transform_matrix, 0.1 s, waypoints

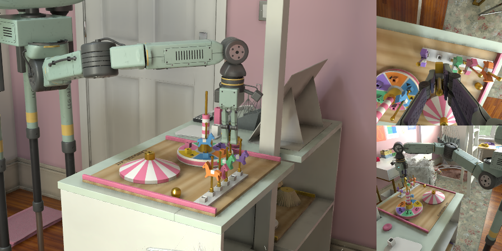R 809 217 908, 0 0 -100, 41 -91 0, 13. Base. Camera 1714 -915 1364, -66 70 -28, 72 69 1
matrix: 0.913 0.409 0.003 0.809 0.409 -0.913 0.003 0.217 0.004 -0.002 -1.000 0.908; gripper: 0.013
base: 0.000 0.000 0.000

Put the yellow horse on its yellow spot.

matrix: 0.525 0.851 0.002 0.761 0.851 -0.525 0.002 0.208 0.003 0.001 -1.000 0.959; gripper: 0.000
